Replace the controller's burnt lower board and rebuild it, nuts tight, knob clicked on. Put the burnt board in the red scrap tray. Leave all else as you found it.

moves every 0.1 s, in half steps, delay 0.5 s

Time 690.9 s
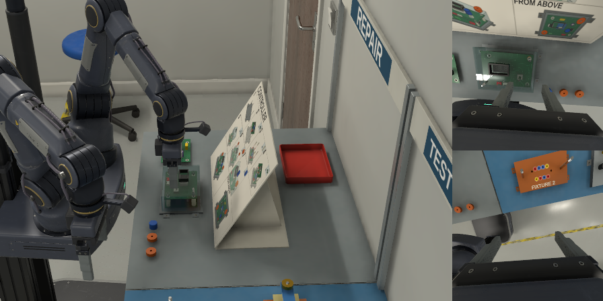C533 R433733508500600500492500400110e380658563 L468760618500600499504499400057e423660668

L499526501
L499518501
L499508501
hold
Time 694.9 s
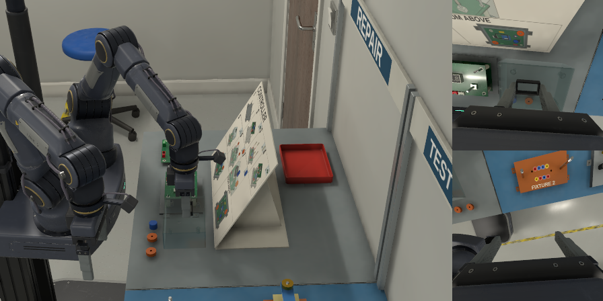C533 R433733508500600500492500400110e380658563 L476762584500600500504500400045e431674642

L497510503
L499504501
L499502501500500500513
hold
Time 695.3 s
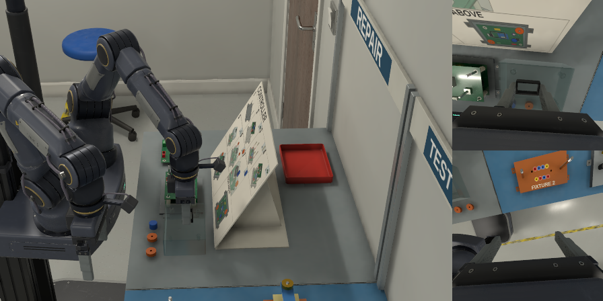C533 R433733508500600500492500400110e380658563 L476769584500600500504500400045e433676640

hold
hold
hold
hold
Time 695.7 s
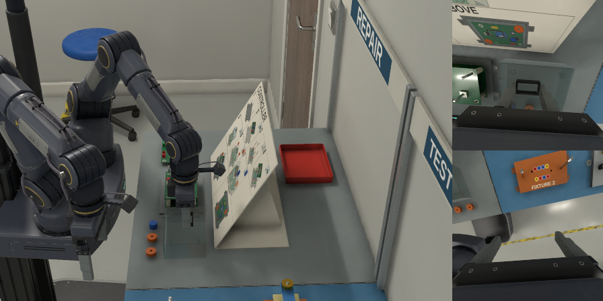C533 R433733508500600500492500400110e380658563 L476771584500600500504500400045e433677640

hold
hold
L497478503
L497458506500500500494
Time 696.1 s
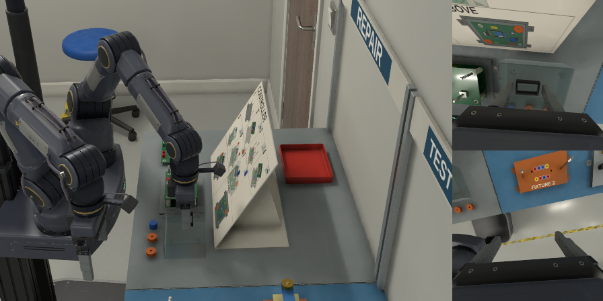C533 R433733508500600500492500400110e380658563 L476771584500600500504500400058e433677640

L496452528
L494460557
L491472587
L489480604
L488488611e476460570
L486492612
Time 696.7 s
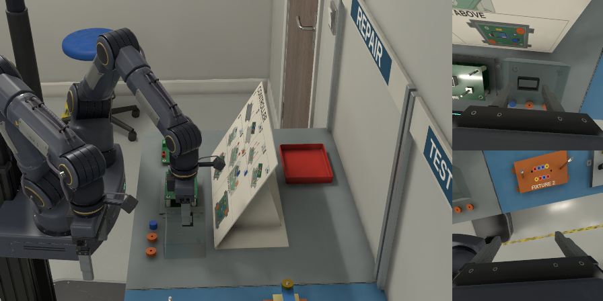C533 R433733508500600500492500400110e380658563 L476764586500600500504500400058e431673643

L486498607
L489506601
L492516580
L492522556
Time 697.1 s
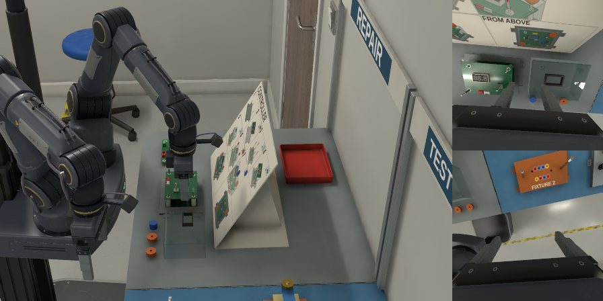C533 R433733508500600500492500400110e380658563 L474760607500600499504499400052e427664658

L496524528
L498524511
L499522504
L499518501
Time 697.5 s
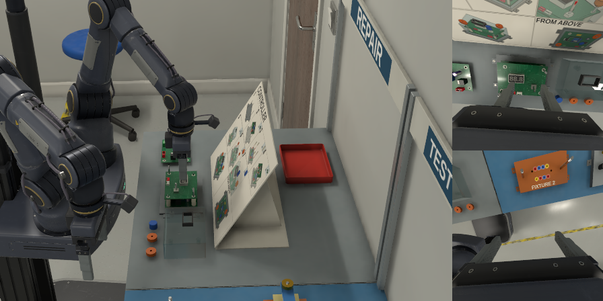C533 R433733508500600500492500400110e380658563 L472762628500600499504499400052e424659672

hold
L499502501
hold
hold
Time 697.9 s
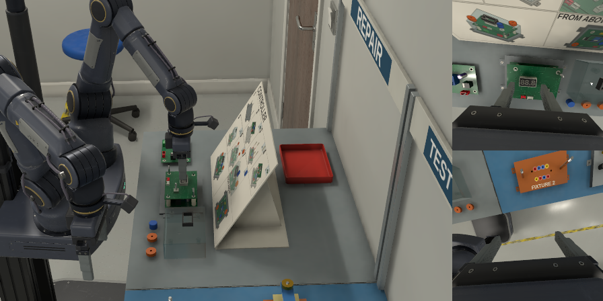C533 R433733508500600500492500400110e380658563 L472767631500600500504500400052e425660672

L499512501
L499524501
L499524501
L499516501
hold
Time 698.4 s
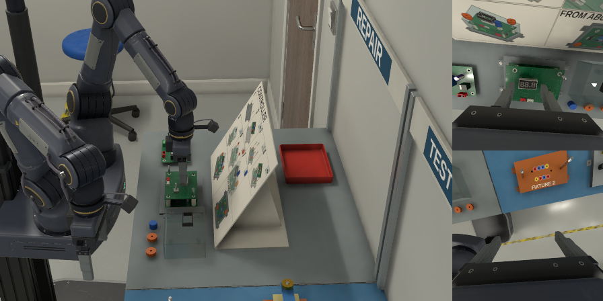C533 R433733508500600500492500400110e380658563 L472768631500600500504500400052e426660671

hold
L499500501500500500476
hold
hold
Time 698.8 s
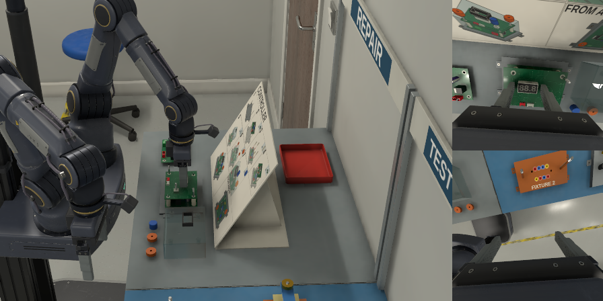C533 R433733508500600500492500400110e380658563 L472773630500600500504500400052e428661669

hold
L497498503
hold
hold
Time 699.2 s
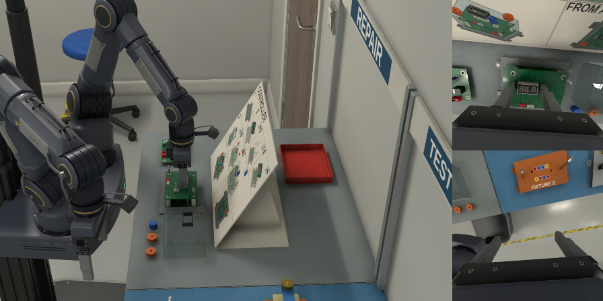C533 R433733508500600500492500400110e380658563 L472773630500600500504500400052e428661668

L499498501
hold
hold
L499482501
L499462501
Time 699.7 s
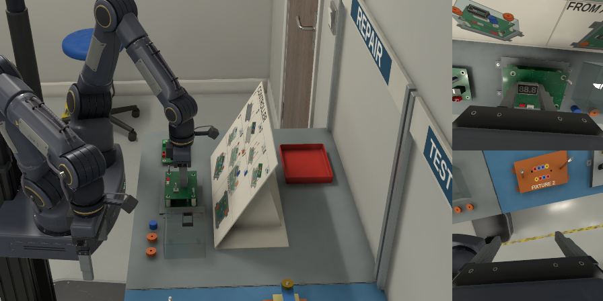C533 R433733508500600500492500400110e380658563 L472773630500600500504500400039e428661668

L497444503
L497436506
L498446523
L501468547
L503484573
L502494595
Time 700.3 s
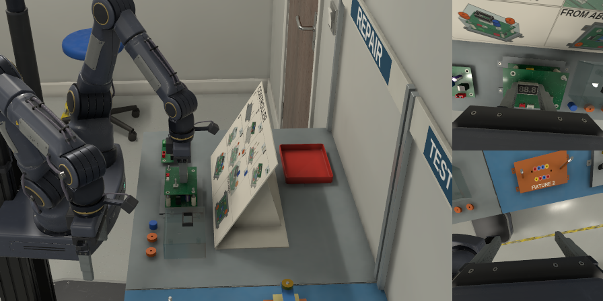C533 R433733508500600500492500400110e380658563 L472766630500600500504500400039e425660672

L504500605
L504502602
L503504603
L504508602
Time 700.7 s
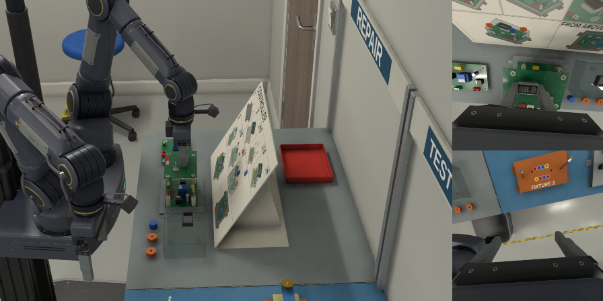C533 R433733508500600500492500400110e380658563 L472758639500600500504500400039e421657681

L504512605
L504516602
L504520602
L507520599
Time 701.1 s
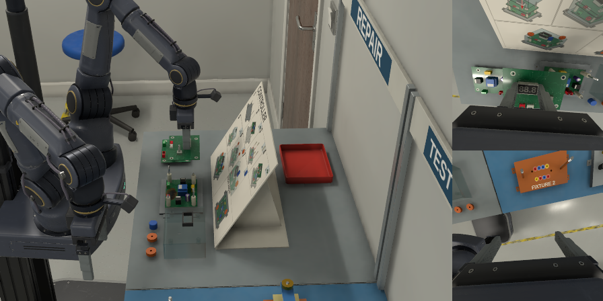C533 R433733508500600500492500400110e380658563 L473759661500600499504499400039e417657695

L517520597
L532520586
L552522562e557508474
L568526533
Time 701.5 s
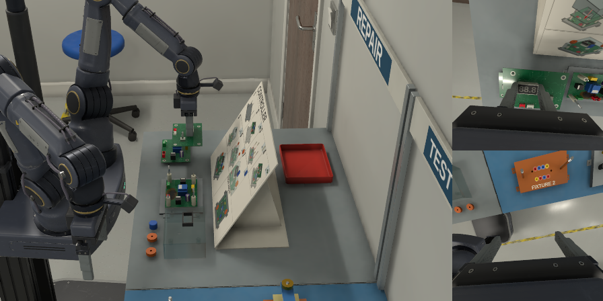C533 R433733508500600500492500400110e380658563 L475762683500600499504499400039e415657703

L563528512
L543530501
L521524498
L506518500
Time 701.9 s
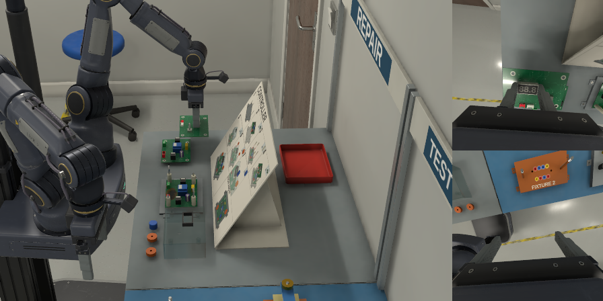C533 R433733509500600500492500400110e380658563 L484768702499600500504500400039e421659703

hold
L497502500
hold
hold
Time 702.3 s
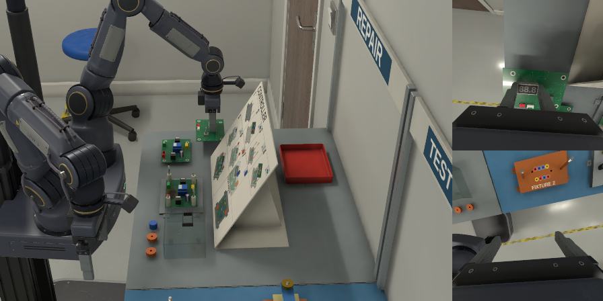C533 R434733508500600500492500400110e380658563 L492773702499600500504500400039e434662698

hold
hold
L499498499
hold
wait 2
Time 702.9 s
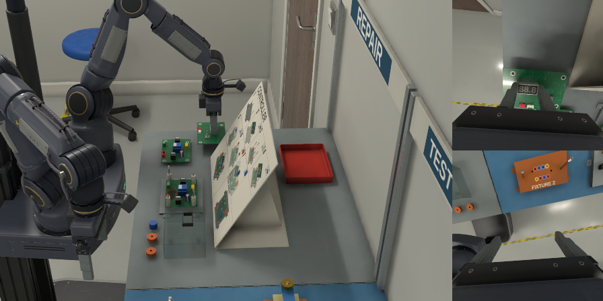C533 R433733508500600500492500400110e380658563 L492775702500600500504500400039e435663697

L497518500
L496536502
L497538503
L499526501
L497518500
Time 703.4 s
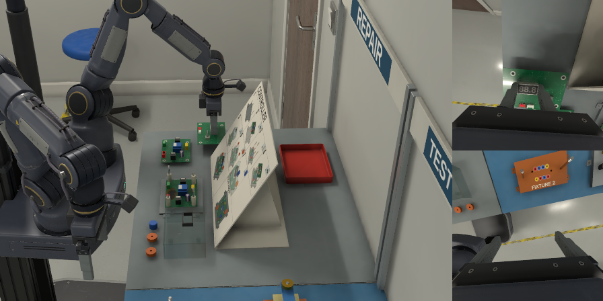C533 R433733508500600500492500400110e380658563 L492775702500600500504500400039e435663697

L497510500
L499506501
L499502501500500500513
hold
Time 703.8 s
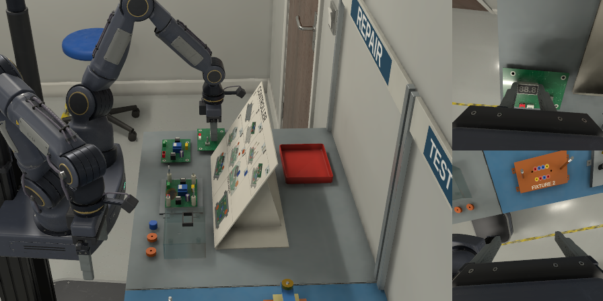C533 R433733508500600500492500400110e380658563 L492782702500600500504500400039e440665696

hold
hold
hold
hold
hold
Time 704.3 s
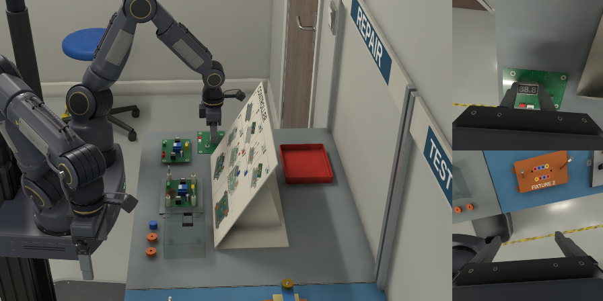C533 R433733508500600500492500400110e380658563 L492783702500600500504500400039e441666696

hold
L497484500
L497468500
L499454501
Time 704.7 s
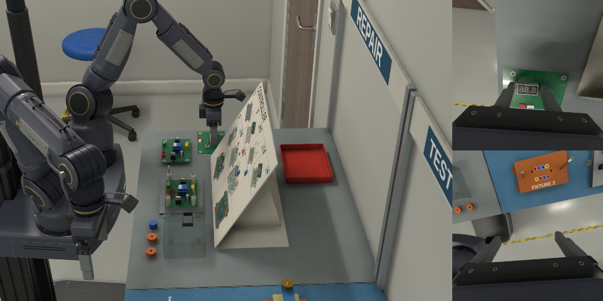C533 R433733508500600500492500400110e380658563 L492784702500600500504500400052e441666696

L496448502500500500470
L475450501500502500500
L449460496500506500500
L430468473500510500500
L428478442500510500500
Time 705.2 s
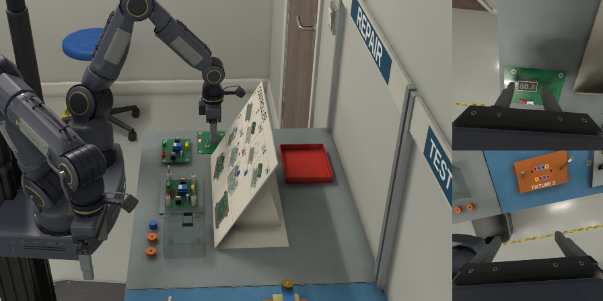C533 R433733508500600500492500400110e380658563 L492778702500600500504500400052e437664697

L452482410500512500500
L483484389500512500500
L499484380499512501500
L502486380499512501500
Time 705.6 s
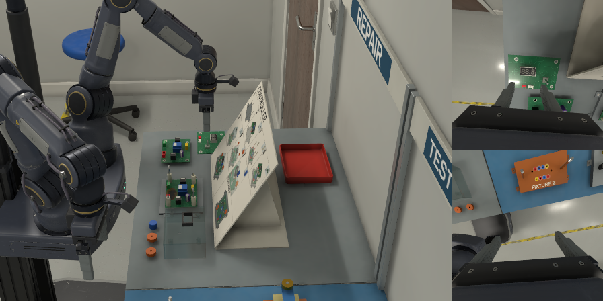C533 R433733509500600500492500400110e380658563 L483769700500600500500500400040e423659701

L503486378500512500500
L503484378500512500500
L503484378499512501500e520504431
L504486381497512500500
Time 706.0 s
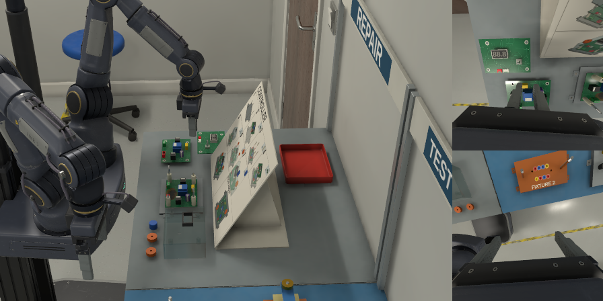C533 R433733508500600500492500400110e380658563 L477765677501600500491500400022e419657698

L504486381499512499500
L504486381499512499500
L504494389497510500500
L503504408499510501500
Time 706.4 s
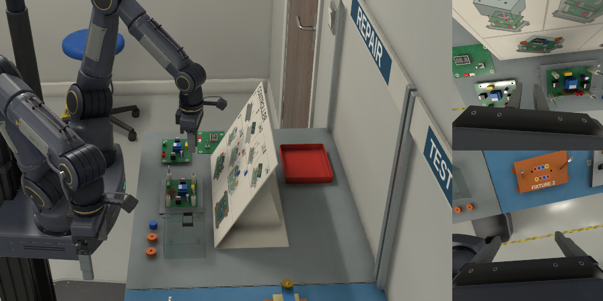C533 R433733508500600500492500400110e380658563 L478762650500600501482501402022e424658684

L503516432500508500500
L501522452499506499500
L499526477
L498532493
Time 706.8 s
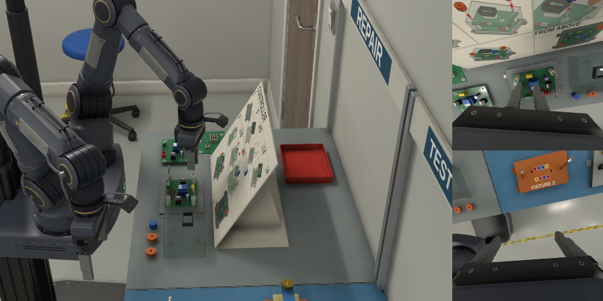C533 R433733508500600500492500400110e380658563 L479760625500600500474500404022e428661669

L499546501
L497556503
L499552504
L499538504
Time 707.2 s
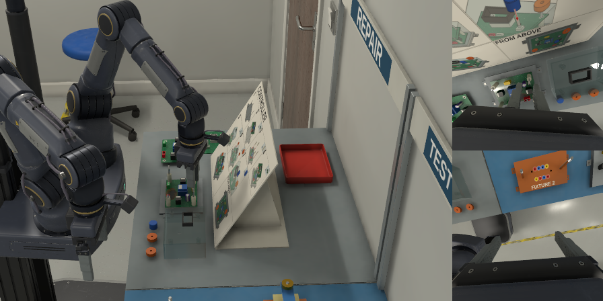C533 R433733508500600500492500400110e380658563 L479766613500600500469500405022e432665661

L499522501
L499514501500500500478
L499506501
hold
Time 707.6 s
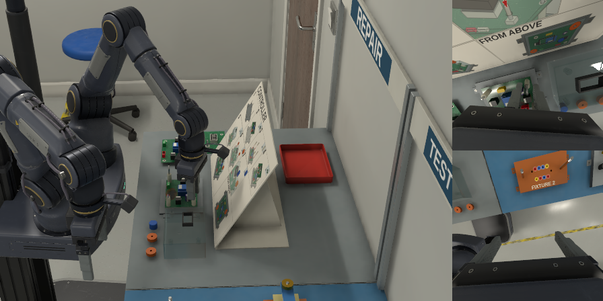C533 R433733508500600500492500400110e380658563 L479775613500600500469500405022e435668657

hold
hold
hold
hold
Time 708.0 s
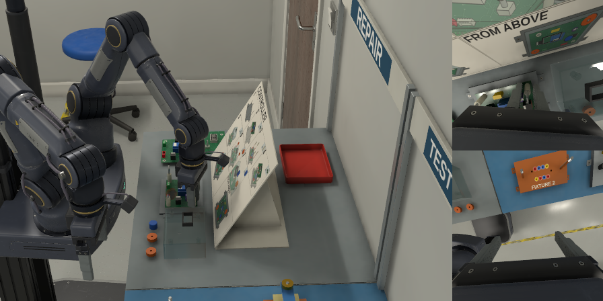C533 R433733508500600500492500400110e380658563 L479779613500600500469500405022e437670655

hold
L499484501
L499464501
L497444503
L497432503
L499430501
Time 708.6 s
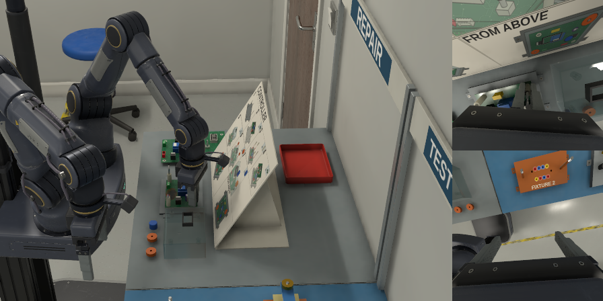C533 R433733508500600500492500400110e380658563 L479779613500600500469500405010e437670655

L499434504
L497454521500496500500
L495476544500490500500
L491496568500486500500e479482538
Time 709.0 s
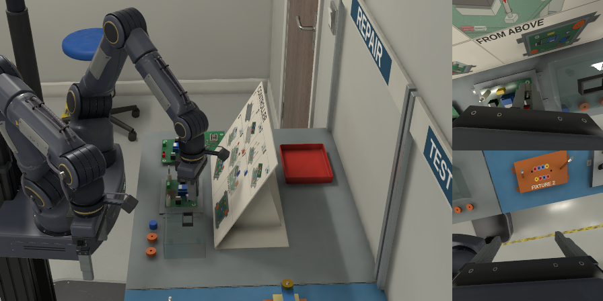C533 R433733508500600500492500400110e380658563 L479769613500600500469500405010e433666660

L491506587500482500500
L490514594500482500500
L490518594500482500500
L491522592500482500500
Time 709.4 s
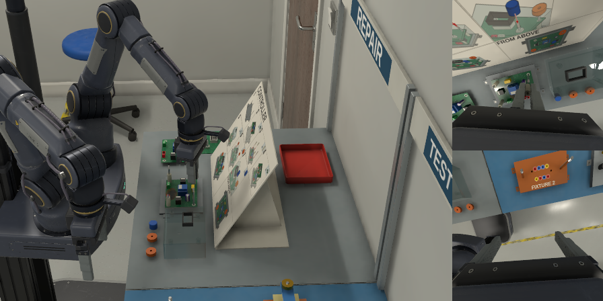C533 R433733508500600500492500400110e380658563 L479759616500600500472500404010e429662666

L490526591501480501500
L491534581501482501500
L492542571501484499500
L494542554501486499500
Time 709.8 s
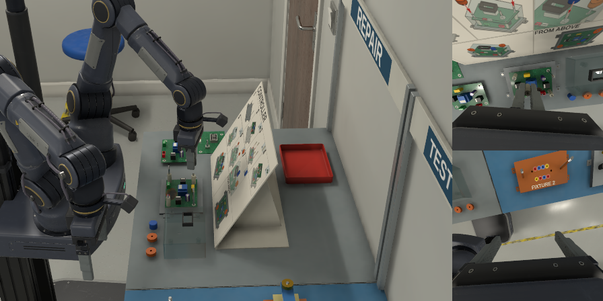C533 R433733508500600500492500400110e380658563 L478761634500600499484499401010e425659676

L496534534500490500500
L497520519
L498506509
hold
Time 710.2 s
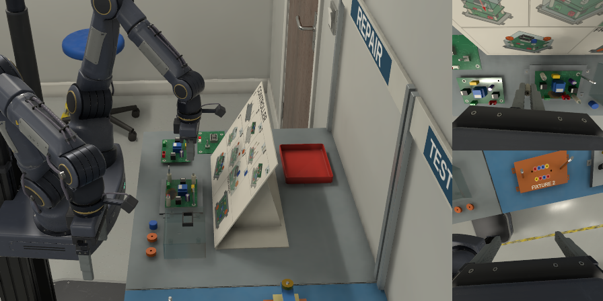C533 R433733508500600500492500400110e380658563 L476768652500600500498500400010e425658683

hold
L500518500
L500534500
L497536500
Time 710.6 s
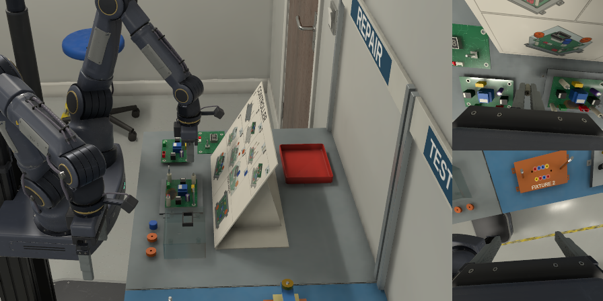C533 R433733508500600500492500400110e380658563 L475774659500600500504500400010e427659684

L497528500
L499518501
L499512501
L497506503
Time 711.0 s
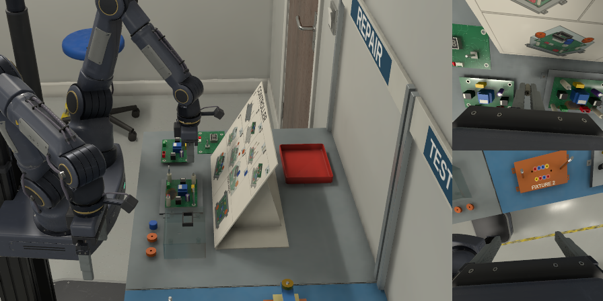C533 R433733508500600500492500400110e380658563 L476778659500600500504500400010e429660682

L497502503499500499512
hold
hold
L499500501
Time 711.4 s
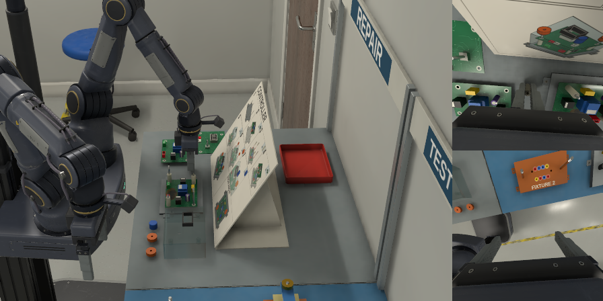C533 R433733508500600500492500400110e380658563 L476782659500600500504500400010e433661679

hold
hold
L499486501
L499474501
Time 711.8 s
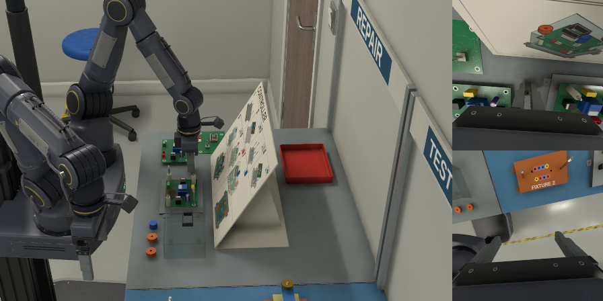C533 R433733508500600500492500400110e380658563 L475783659500600499504499400021e433661680

L499462501
L496454499
L491452483
L487456464
L482466440
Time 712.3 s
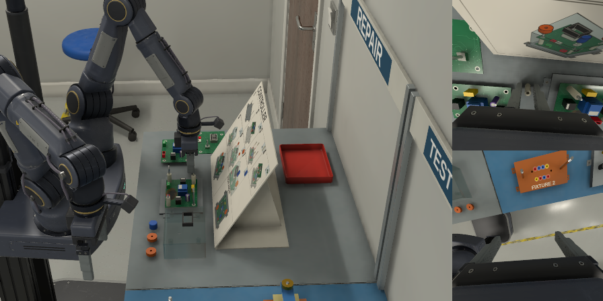C533 R433733508500600500492500400110e380658563 L476781659500600499504499400022e431661681

L475476420e483498460
L472484412e487500450
L472488412e491502451
L474488413500500500500e494506454
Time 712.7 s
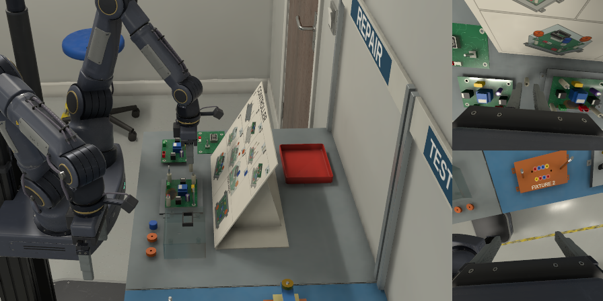C533 R433733508500600500492500400110e380658563 L475772656501600499504499400022e425658684

L472490412
L472496415
L476504426
L481514441
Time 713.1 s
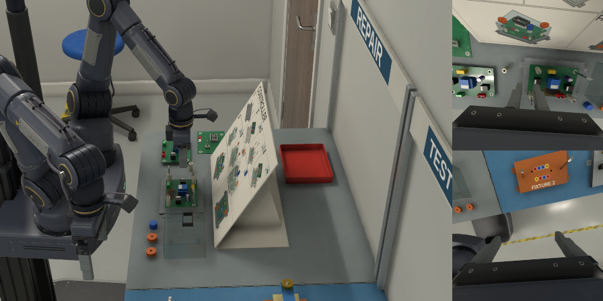C533 R433733508500600500492500400110e380658563 L470767639500600500504500400022e421658674

L487522461
L492526479
L497530494
L499532501
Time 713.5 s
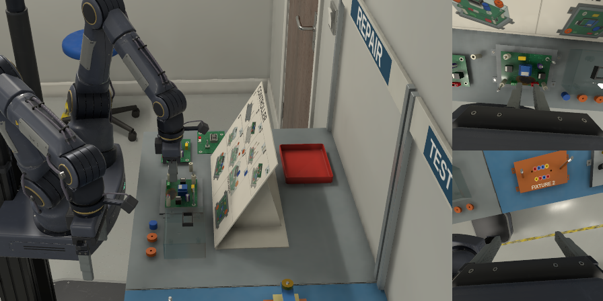C533 R433733508500600500492500400110e380658563 L464766618500600500504500400022e420660664

L499532504
L497524503
L499516501
hold
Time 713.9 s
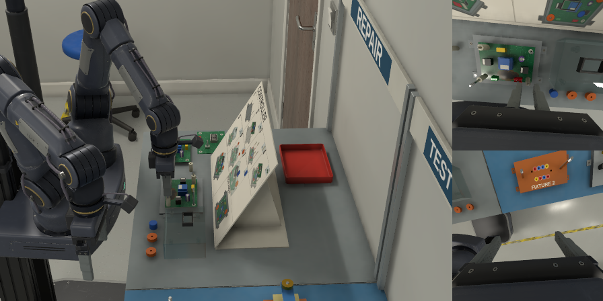C533 R433733508500600500492500400110e380658563 L462772612500600500504500400022e422662657

L500502503
hold
L499498501500500500478
hold
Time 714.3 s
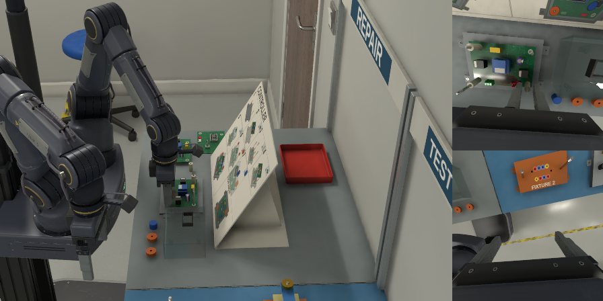C533 R433733508500600500492500400110e380658563 L462777613500600500504500400022e424664655

hold
hold
hold
hold
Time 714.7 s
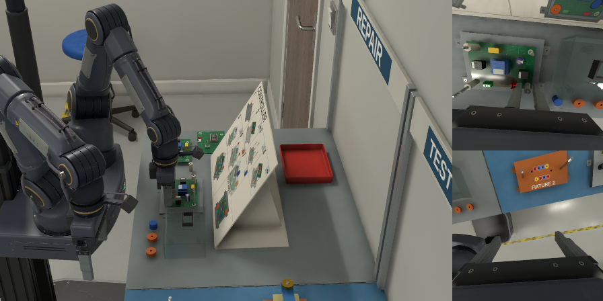C533 R433733508500600500492500400110e380658563 L462778613500600500504500400022e424664655

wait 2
L499480501
L499458501
L499436501
L497426506
L495438520
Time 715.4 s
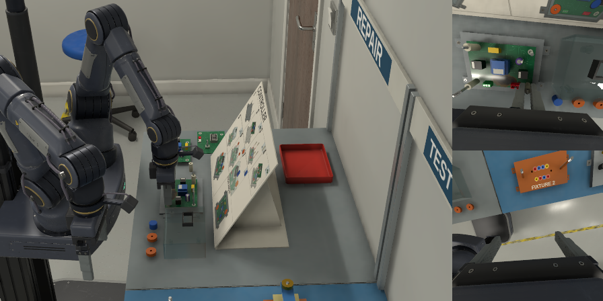C533 R433733508500600500492500400110e380658563 L462777613500600500504500400011e424664654

L493456543
L492468571
L490474591
L489482601
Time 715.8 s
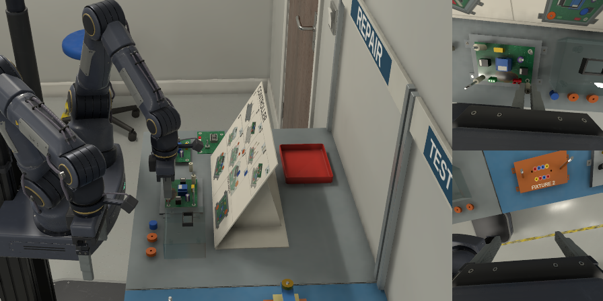C533 R433733508500600500492500400110e380658563 L462768613500600499504499400011e420661661

L487492605
L489506601
L490520594
L492544580
